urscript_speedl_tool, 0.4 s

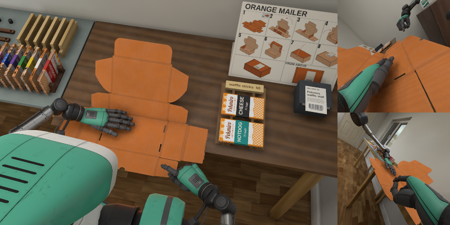R 22 1106 411, -34 86 37, -58 -50 64, 0, tips 33 78 95, 29 110 122, 6 41 64, -10 37 59, -22 37 54. L -235 1164 620, 35 94 -2, -93 35 6, 30, tips 56 -104 74, 27 -144 96, 5 -153 102, -18 -144 98, -40 -123 85. Base. Camera 1890, 0 85 52, 100 1 0

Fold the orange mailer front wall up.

speedl(in_tool([0.057, 0.005, 0.021, -0.04, -0.01, 0.03]), a=5) # right
rq_move(255) # right
set_thumb([0.000, 0.000, 0.000]) # right
set_index([0.000, 0.000, 0.000]) # right
set_middle([0.000, 0.000, 0.000]) # right
set_ring([0.000, 0.000, 0.000]) # right
set_little([0.000, 0.000, 0.000]) # right
speedl(in_tool([-0.008, 0.007, 0.012, 0.07, 0.04, 0.10]), a=5) # left
rq_move(176) # left
set_thumb([0.000, 0.000, 0.000]) # left
set_index([0.000, 0.000, 0.000]) # left
set_middle([0.000, 0.000, 0.000]) # left
set_ring([0.000, 0.000, 0.000]) # left
set_little([0.000, 0.000, 0.000]) # left
set_base([0.000, 0.000, 0.000])
